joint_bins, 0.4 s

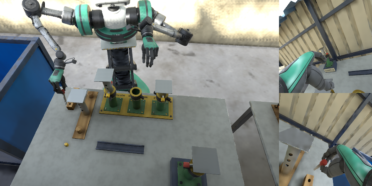R joints 20 114 -37 137 13 -42 116, 461 -380 196, 35 1 -94, 87 -37 32, 14, tips 15 33 124, 24 63 125, 7 61 126, -10 42 56, -22 42 51. L joints 72 54 -39 139 34 -94 73, 500 153 414, 51 -14 -85, -85 -20 -49, 72, tips 15 -4 125, 24 -90 125, 6 -90 126, -10 -40 66, -22 -39 60. Torso joints 209. Base. Camera 1171 45 1074, -58 6 -81, 12 99 -1

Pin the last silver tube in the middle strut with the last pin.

138 111 82 141 14 77 178 0 128 128 128 128 128 128 128 128 128 128 128 128 128 128 128 149 53 84 106 69 79 191 190 128 128 128 128 128 128 128 128 128 128 128 128 128 128 128 128 128 128 128
